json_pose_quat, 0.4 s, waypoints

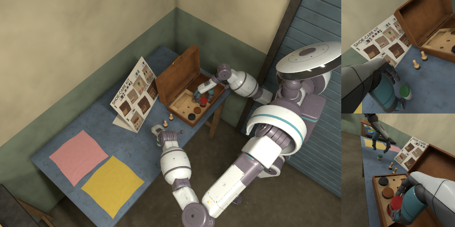R 474 -95 94, -9 12 -99, 77 63 1, 44, tips 22 24 153, 30 89 155, 6 88 154. L 559 306 96, 1 0 -100, -93 37 0, 56, tips 21 -20 153, 30 -96 155, 6 -96 155. Base. Camera 103 888 1608, 28 -44 -85, -84 -54 0
{"right": {"position": [0.474, -0.095, 0.094], "rotation": [0.068, -0.427, -0.901, -0.035], "gripper": 0.044, "thumb": [0.022, 0.024, 0.153], "index": [0.030, 0.089, 0.155], "middle": [0.006, 0.088, 0.154]}, "left": {"position": [0.559, 0.306, 0.096], "rotation": [0.003, -0.561, 0.828, 0.000], "gripper": 0.056, "thumb": [0.021, -0.020, 0.153], "index": [0.030, -0.096, 0.155], "middle": [0.006, -0.096, 0.155]}, "base": [0.000, 0.000, 0.000]}

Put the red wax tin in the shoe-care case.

{"right": {"position": [0.473, -0.096, 0.080], "gripper": 0.029, "thumb": [0.023, 0.037, 0.151], "index": [0.030, 0.081, 0.153], "middle": [0.006, 0.085, 0.153]}}
